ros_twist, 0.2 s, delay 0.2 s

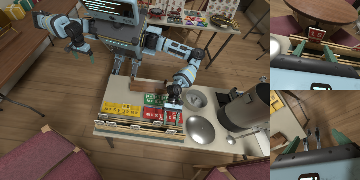R 409 -140 243, 0 0 -100, 0 -100 0, 110. L 604 518 113, 85 16 -50, 19 -98 0, 62. Base. Camera 923 343 833, -55 -12 -83, -30 95 6

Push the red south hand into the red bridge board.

right_twist: {linear: {x: 0.000, y: 0.000, z: 0.000}, angular: {x: 0.00, y: 0.00, z: 0.00}}
right_gripper: {position: 0.110}
left_twist: {linear: {x: 0.081, y: 0.019, z: -0.061}, angular: {x: 0.00, y: 0.00, z: 0.00}}
left_gripper: {position: 0.062}
cmd_vel: {linear: {x: 0.000, y: 0.000}, angular: {z: 0.00}}
